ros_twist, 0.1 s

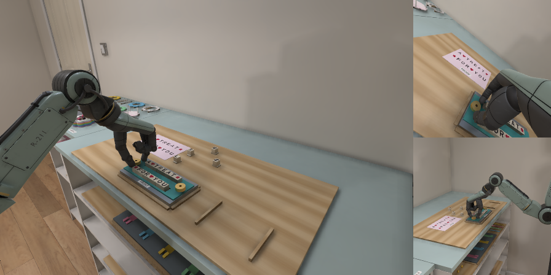R 299 422 910, 0 0 -100, 57 82 0, 10, tips 20 36 148, 21 77 150, 7 53 90, -13 48 79. Base. Camera 558 -117 1220, -9 91 -40, 100 10 -1

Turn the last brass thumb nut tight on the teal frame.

twist: {linear: {x: -0.048, y: 0.038, z: -0.001}, angular: {x: 0.00, y: 0.00, z: 0.00}}
gripper: {position: 0.000}
thumb: {thumb_x: 0.000, thumb_y: 0.000, thumb_z: 0.000}
index: {index_x: 0.000, index_y: 0.000, index_z: 0.000}
middle: {middle_x: 0.000, middle_y: 0.000, middle_z: 0.000}
ring: {ring_x: 0.000, ring_y: 0.000, ring_z: 0.000}
cmd_vel: {linear: {x: 0.000, y: 0.000}, angular: {z: 0.00}}
